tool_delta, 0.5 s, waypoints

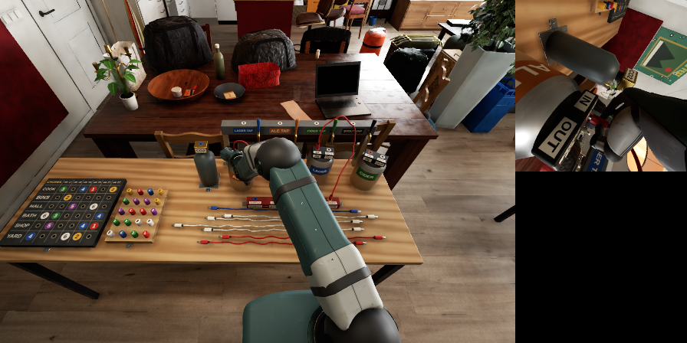R -102 726 762, 26 35 90, -96 1 27, 1, tips 18 36 105, 18 60 107, 6 45 63. Base. Camera 949, 0 76 65, 100 0 0

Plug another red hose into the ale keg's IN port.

R483501494500502500506t499496500i499503500m500500500 B500500500
